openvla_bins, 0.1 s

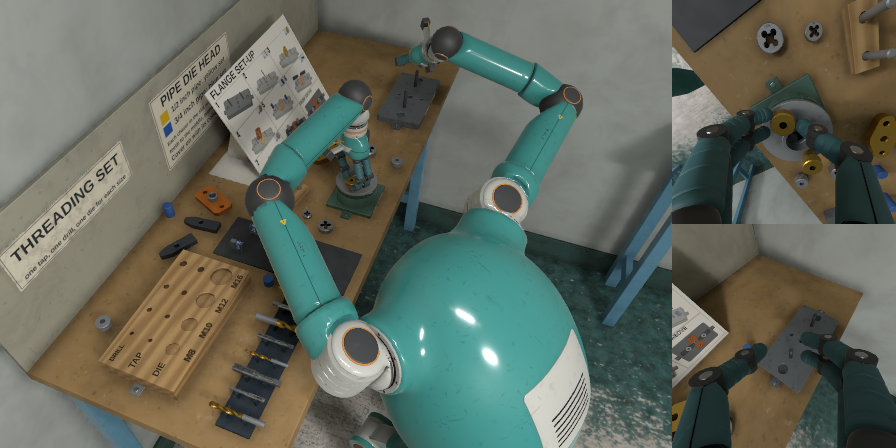R 206 -438 1443, -19 -12 97, 97 -19 17, 37, tips 0 -27 145, 12 26 146, -12 26 146. L 38 -109 1292, 0 67 75, -58 -61 54, 26, tips 0 22 145, 12 -21 146, -12 -23 147. Base. Camera 980, 0 -67 -74

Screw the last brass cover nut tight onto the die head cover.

128 128 128 128 128 128 75 128 128 128 128 128 128 128 128 128 128 129 128 128 101 96 54 128 128 128 128 128 128 128 128 128 128 128 128
